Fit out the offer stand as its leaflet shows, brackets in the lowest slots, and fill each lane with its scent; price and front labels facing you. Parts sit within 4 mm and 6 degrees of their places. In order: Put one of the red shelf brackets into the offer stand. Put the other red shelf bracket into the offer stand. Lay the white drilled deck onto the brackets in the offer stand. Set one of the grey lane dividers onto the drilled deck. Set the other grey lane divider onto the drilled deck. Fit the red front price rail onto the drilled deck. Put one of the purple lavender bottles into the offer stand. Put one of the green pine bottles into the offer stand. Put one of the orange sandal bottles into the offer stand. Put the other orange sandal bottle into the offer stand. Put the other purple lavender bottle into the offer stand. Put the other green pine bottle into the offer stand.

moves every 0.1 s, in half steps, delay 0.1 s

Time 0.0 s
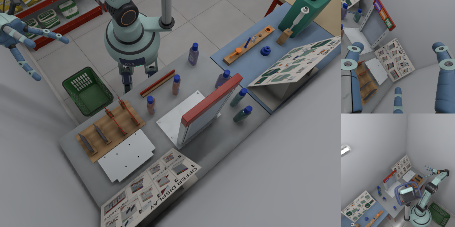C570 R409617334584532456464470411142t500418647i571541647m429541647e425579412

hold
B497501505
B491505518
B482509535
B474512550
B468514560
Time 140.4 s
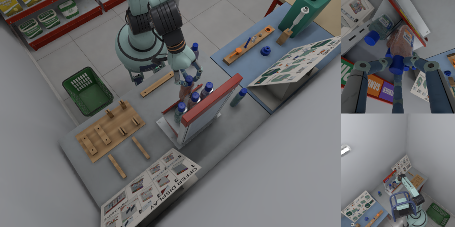C570 R518660342534591478554500584027t500478646i518510646m481510645e463592436

R500502498496500498500
R502502498497500496500
R502504496497500496500
R502508498497500496500
R502514498496500498500
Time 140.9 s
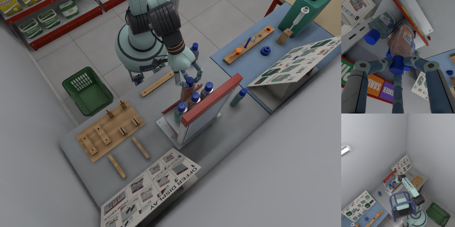C570 R518661341537589475554501584027t500478646i518510646m481510645e463592437

R500522498496500498500
R500530498
R500534500
R500534500
R500530502
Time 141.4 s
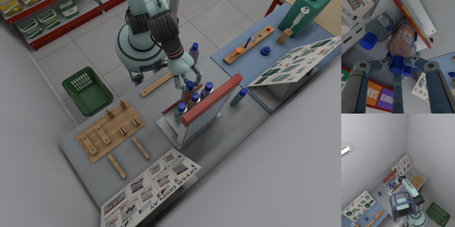C570 R519669341538588473554502584027t500478646i518510646m481510645e463592436

R500520502
R500512502
hold
hold
hold
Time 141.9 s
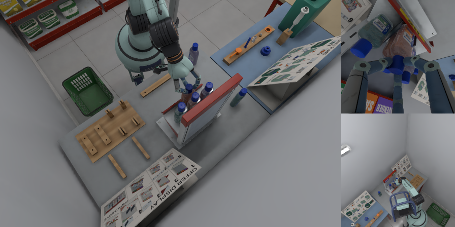C570 R519673341538588473554502584027t500478646i518510646m481510645e464593435

R498502498500498500500
R499504496500496500500
R499508496500496500500
R500510498
hold
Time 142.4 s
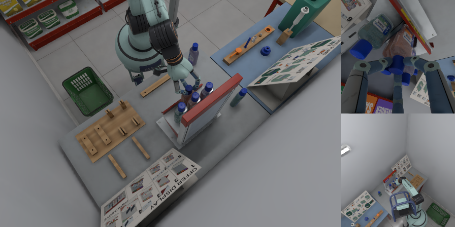C570 R518675340539588474552502585027t500478646i518510646m481510645e464593434

hold
hold
R498502500
R498506500
R500506500i487490493
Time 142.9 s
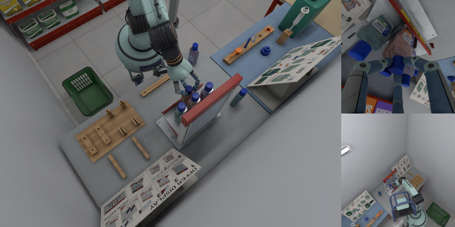C570 R518676340539588474552502585027t500478646i518510645m481510645e465593434

R500498500
hold
hold
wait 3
R500500502t500507497i492494496m507495497
Rt500501500i499499500m501499500
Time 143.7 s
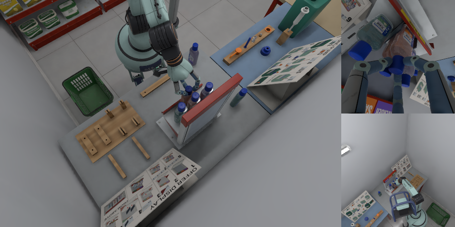C570 R518675340539588474552502585027t500478646i519510646m481510645e464593434

Rt500498500i502501500m499501500
Rt500496500i503502500m497502500
Rt500496500i504502500m496502500
Rt500497500i503502500
Ri503502500m498501500
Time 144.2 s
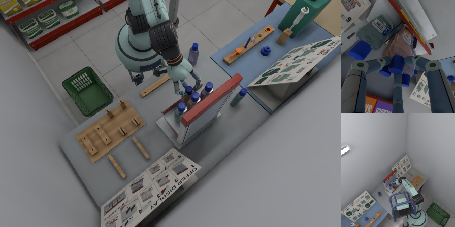C570 R518675340539588474552502585036t500473646i522512646m477512646e464593434

Rt500498500i502502500m498502500
Ri502502500
hold
Rm499501501
hold
Rt500499500
R498498500t500496501i503502501m498502500
R496490503
R493478507
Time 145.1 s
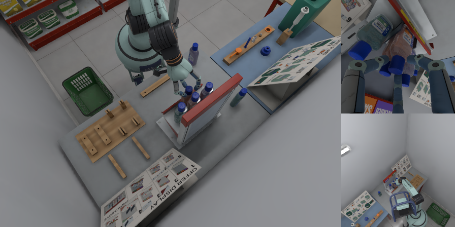C570 R518675341539588474552502585046t500468647i527515647m473515647e464593435

R489466511t500499500
R486454518504500501500
R487446535510500503500
R495450556517500506500t500499500i502501500m498501500
R502466579523502507500
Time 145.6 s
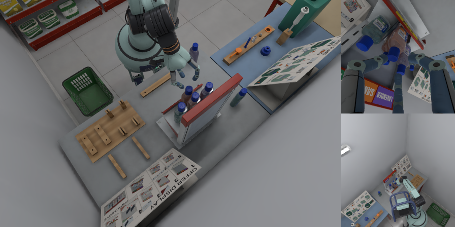C570 R515663349537591480553497585049t500467647i528516647m472516647e461592442

R510486596529502510500t500499500
R518508607533502512500
R524530610537502513500
R526546608537502513500
R529556607537502513500
